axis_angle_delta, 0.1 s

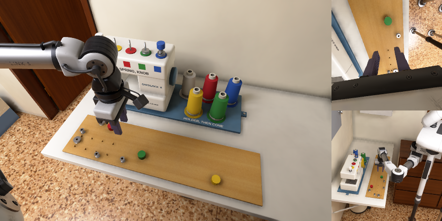R 535 96 152, -1 1 -100, -93 -37 0, 36. Base. Camera 342 -194 588, 54 37 -76, 55 -83 -1

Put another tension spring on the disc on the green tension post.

position: -1.7 -0.6 -3.1; rotation: 0.00 0.00 1.00 10.0; gripper: 3.3
base: 0.0 0.0 0.0
